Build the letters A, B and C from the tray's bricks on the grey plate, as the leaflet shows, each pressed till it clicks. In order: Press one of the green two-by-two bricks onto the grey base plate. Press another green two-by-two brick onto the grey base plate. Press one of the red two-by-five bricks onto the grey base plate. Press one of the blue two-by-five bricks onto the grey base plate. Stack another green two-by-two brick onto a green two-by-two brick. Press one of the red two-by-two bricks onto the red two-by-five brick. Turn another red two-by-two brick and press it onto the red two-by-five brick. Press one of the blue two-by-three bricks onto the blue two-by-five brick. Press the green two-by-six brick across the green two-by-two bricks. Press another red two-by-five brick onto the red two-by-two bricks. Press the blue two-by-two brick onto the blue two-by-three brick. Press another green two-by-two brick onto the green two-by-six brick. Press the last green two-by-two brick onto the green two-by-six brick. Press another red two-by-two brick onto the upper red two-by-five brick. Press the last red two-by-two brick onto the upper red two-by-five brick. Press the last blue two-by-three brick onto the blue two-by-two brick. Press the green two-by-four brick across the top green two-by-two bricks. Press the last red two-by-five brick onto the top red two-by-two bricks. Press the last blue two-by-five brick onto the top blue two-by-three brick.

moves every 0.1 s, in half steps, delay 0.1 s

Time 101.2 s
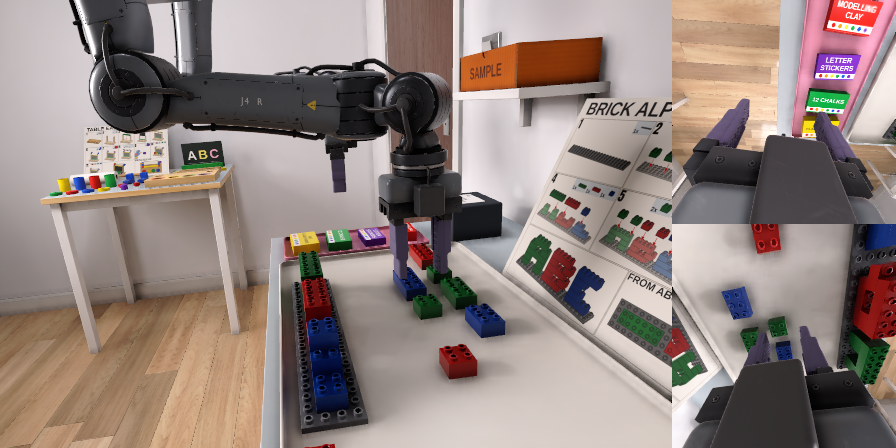C516 R525559382500600500401500484044e437493393 L498548490500600500501500400094e413492522

R507540507e510500513
R500522498
R498508496
hold
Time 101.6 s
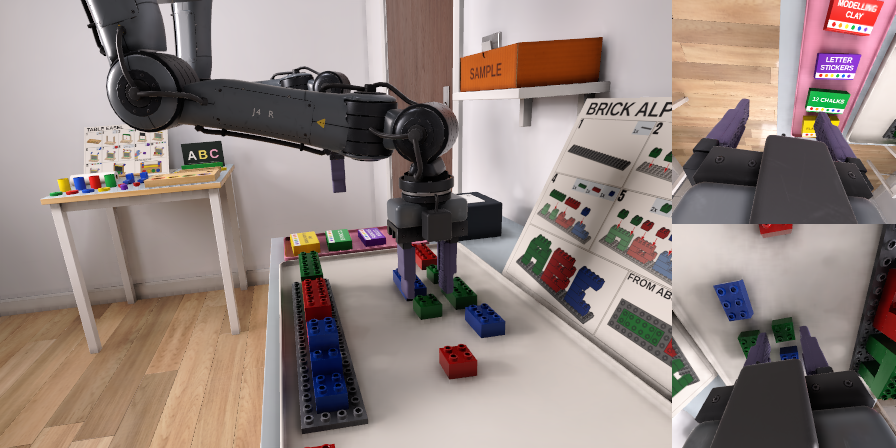C516 R527566384500600500401500483044e441492396 L498548490500600500501500400094e413492522

hold
R500516502
R500534502
R500530502
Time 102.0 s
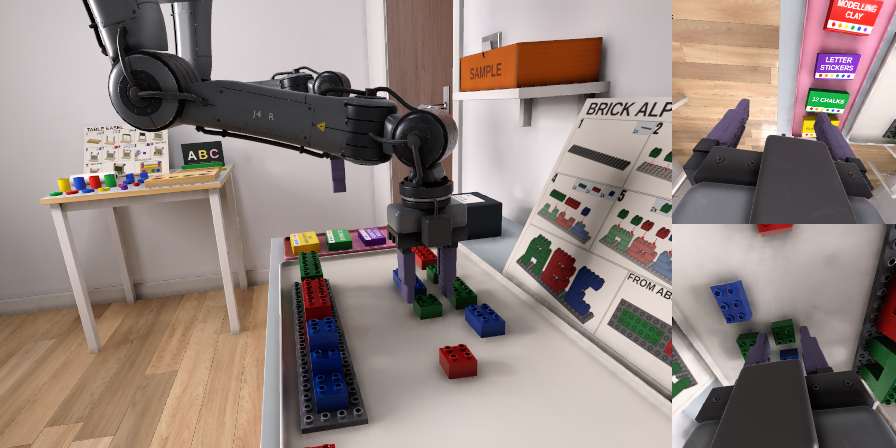C516 R527569384500600500401500483044e441492397 L498548490500600500501500400094e413492522

R500518502
R500510500
hold
hold
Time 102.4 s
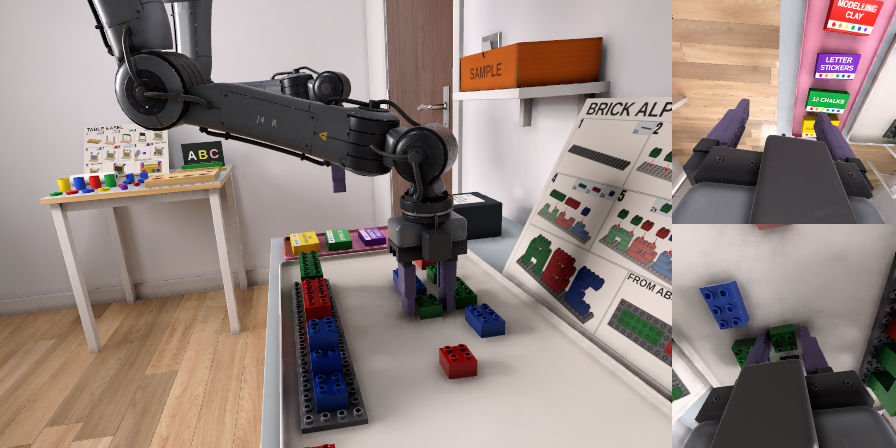C516 R527573384500600500401500483044e442492398 L498548490500600500501500400094e413492522

R500500500500500500472
hold
hold
hold
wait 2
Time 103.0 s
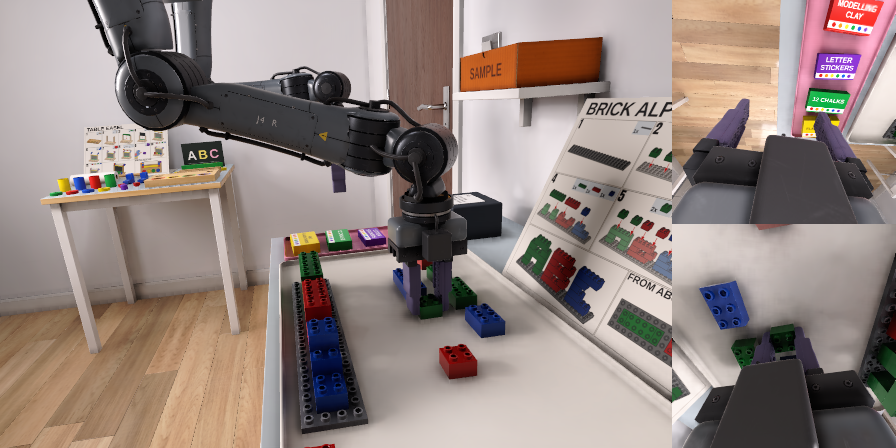C516 R527573384500600500401500483030e442492398 L498548490500600500501500400094e413492522

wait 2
R496480500
R489458505
R462448518500502500500
R437448533
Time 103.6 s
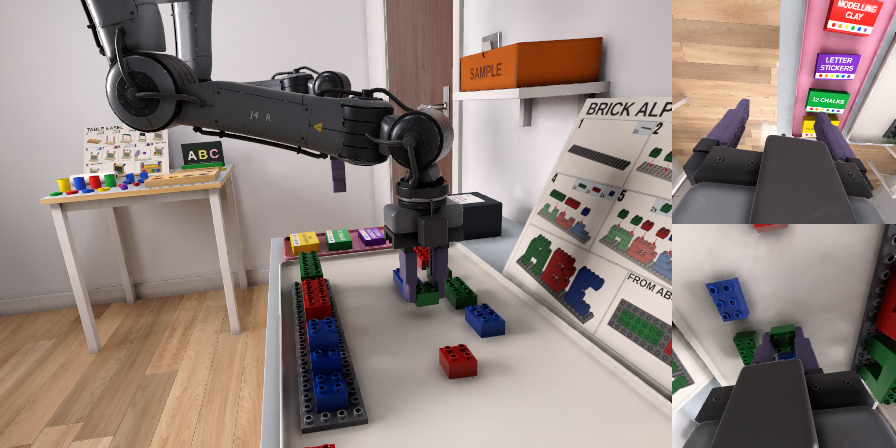C516 R525566385500600500401500484030e440493397 L498548490500600500501500400094e413492522

R418458543500502500500
R411468546
R409474548500502502500
R409474548500502502500
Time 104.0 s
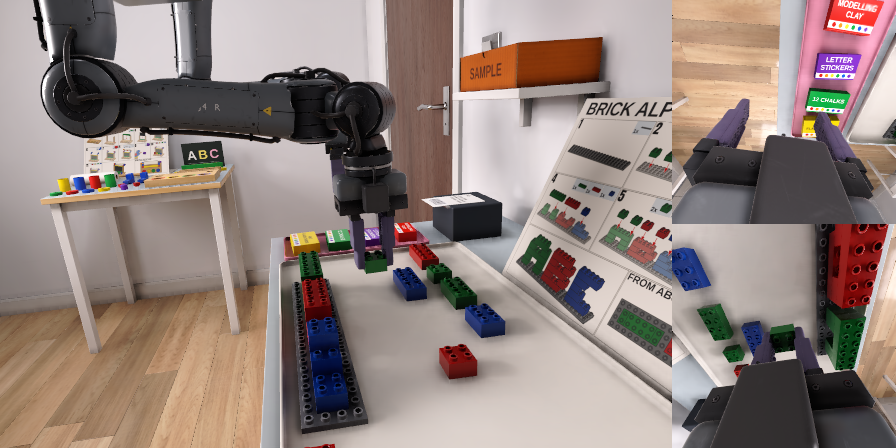C516 R507557395501600500401501485030e421493393 L498548490500600500501500400094e413492522

R411476548500502500500
R415480546
R435498533500502502500
R460512521
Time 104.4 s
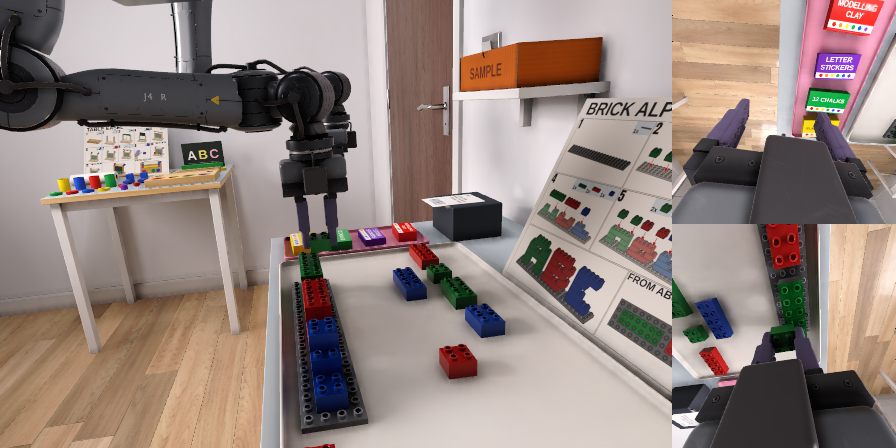C516 R488553405501600500401501486030e405489384 L498548490500600500501500400094e413492522

R483510512
R494504505
hold
hold
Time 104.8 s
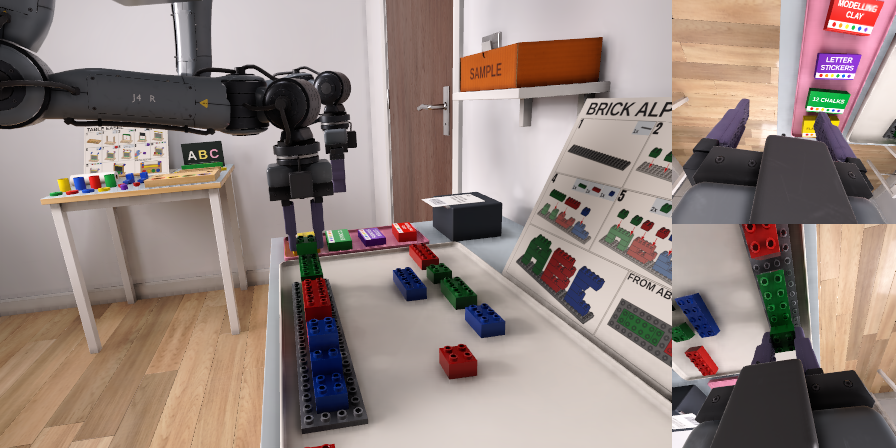C516 R484555407500600500401500487030e401488383 L498548490500600500501500400094e413492522

R502506500
R502510502
R498508500
R496502498
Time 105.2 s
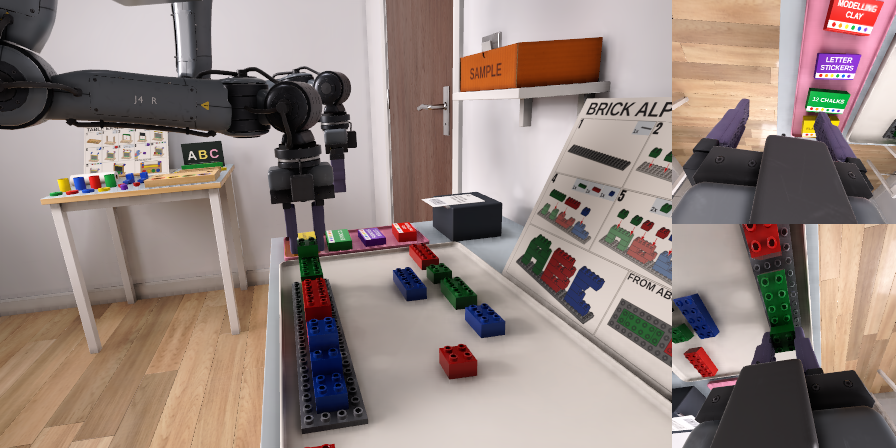C516 R484556407500600500401500487030e401488384 L498548490500600500501500400094e413492522

R500502498
R506502497
R506504497
R502506498
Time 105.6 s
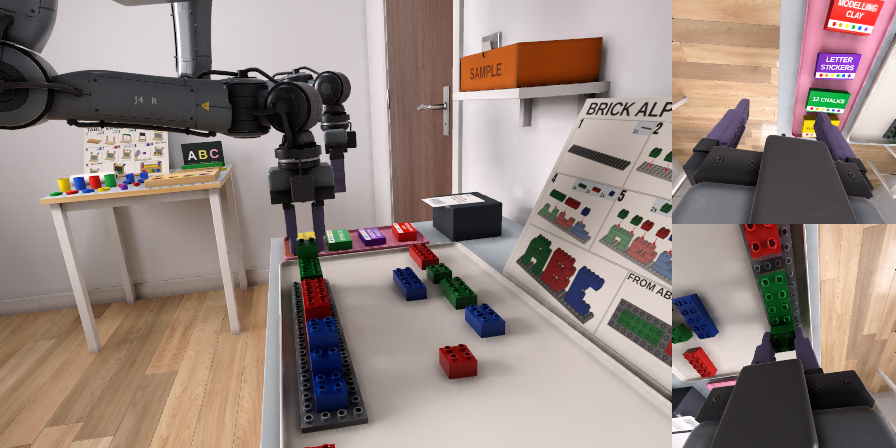C516 R484556407499600500401499487030e401488384 L498548490500600500501500400094e413492522

R498514498
R496520498
R496518498
hold
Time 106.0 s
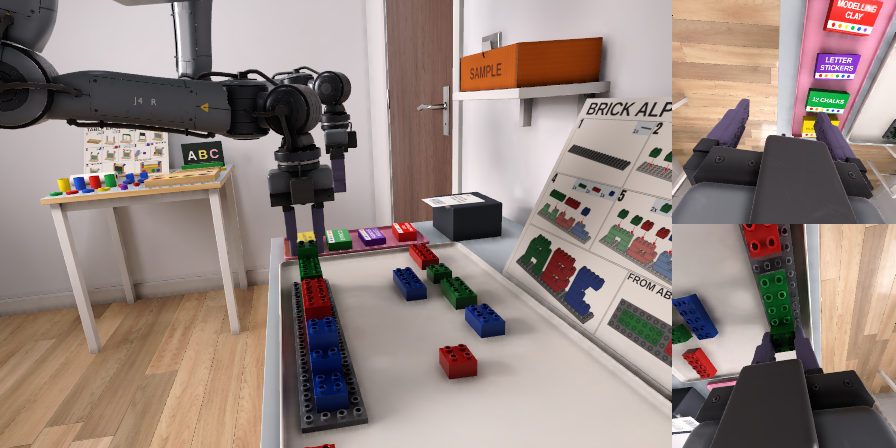C516 R484557407500600500401500487030e401488386 L498548490500600500501500400094e413492522

hold
R498508498
R500502500500500500514
R500500500
hold
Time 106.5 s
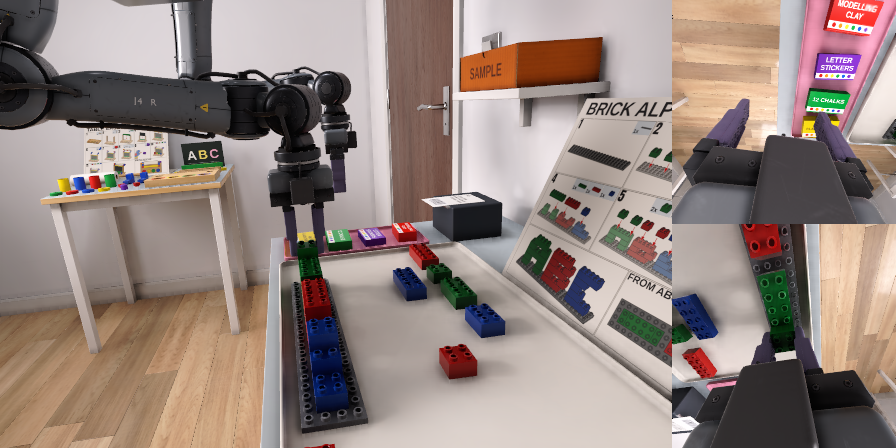C516 R484557407500600500401500487030e400488386 L498548490500600500501500400094e413492522

hold
hold
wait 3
R500482500
R502460500
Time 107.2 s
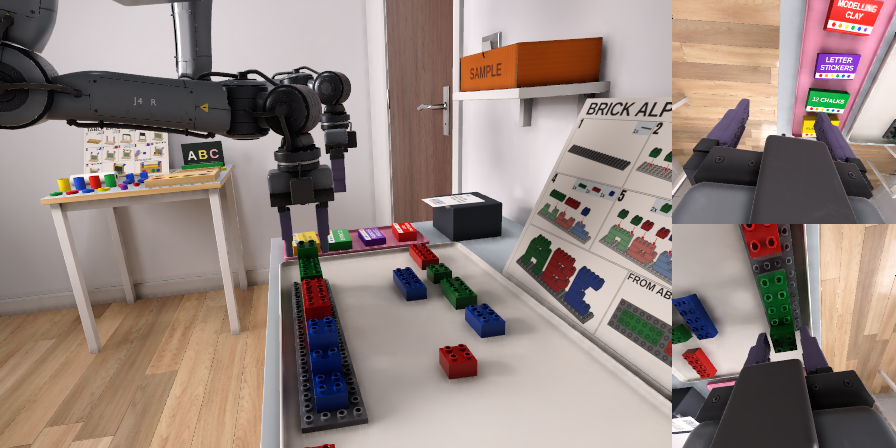C516 R484557407500600500401500487044e400488386 L498548490500600500501500400094e413492522

R514436498
R528426501500498500500
R557456506
R583496509500498500500
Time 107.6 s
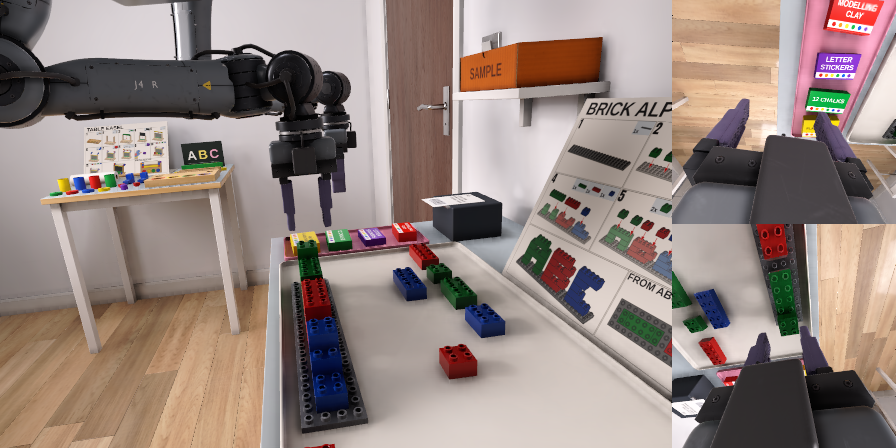C516 R487544407500600500401500486044e407488374 L498548490500600500501500400094e413492522

R596520511
R596528509500498500500
R593530508500498500500
R593530508500498500500
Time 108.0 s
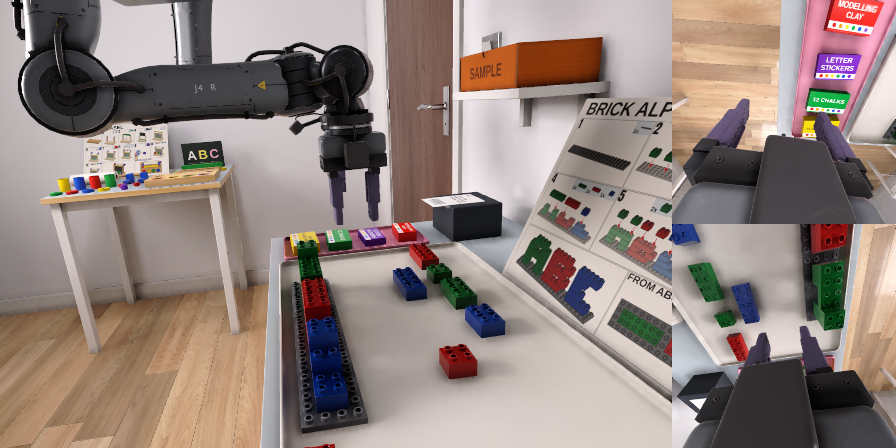C516 R504546409500600500401500485044e423493384 L498548490500600500501500400094e413492522

R596530509
R591532508500498498500
R581546507500498498500
R565560505
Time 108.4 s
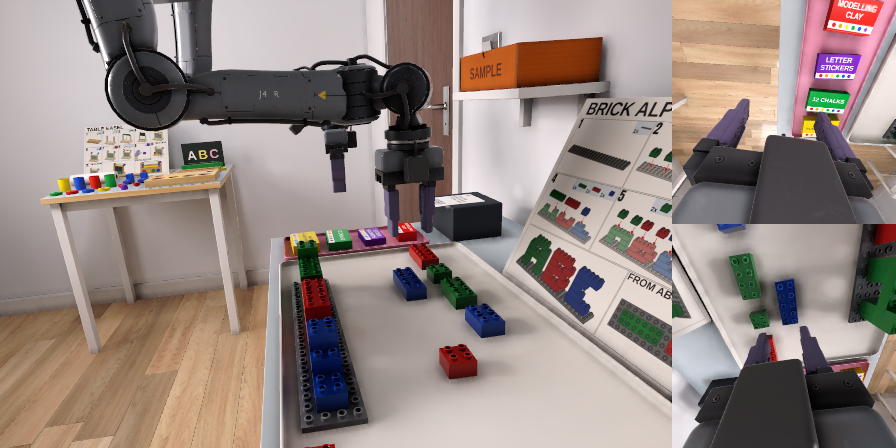C516 R528553411500600500401500484044e442492396 L498548490500600500501500400094e413492522

R537556504500498498500
R512544503
R500526498
R500508498500500500500
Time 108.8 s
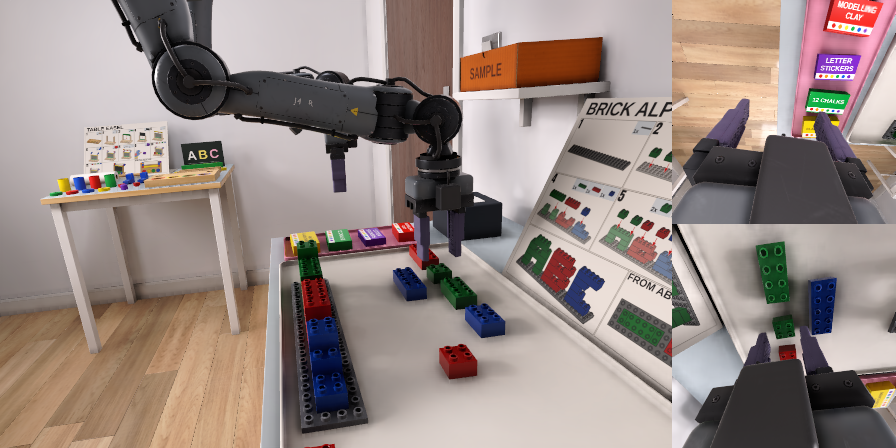C516 R537565412500600500402500482044e451490404 L498548490500600500501500400094e413492522

hold
hold
R500518498
R500536498
